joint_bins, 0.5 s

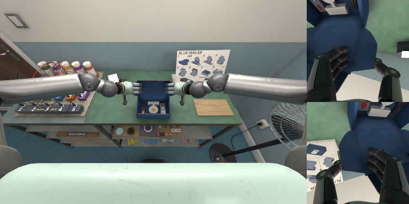R joints 87 55 -104 122 -32 -37 36, 597 -128 184, 68 32 -66, -28 94 18, 51, tips 0 -36 145, 23 33 147, 0 33 147, -23 33 146. L joints 87 54 -104 121 -31 -36 34, 600 123 183, 67 -34 -66, 30 94 -18, 51, tips 0 36 145, 23 -32 146, 0 -33 146, -23 -33 147. Torso joints 784. Base. Head 0 54. Camera 127 0 681, 58 0 -81, 0 -100 0

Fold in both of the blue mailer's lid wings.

126 83 141 135 41 73 255 99 128 129 127 128 128 128 128 128 128 128 129 128 124 90 141 138 55 69 240 99 128 127 128 128 128 128 128 128 128 128 128 128 128 128 128 128 128 128
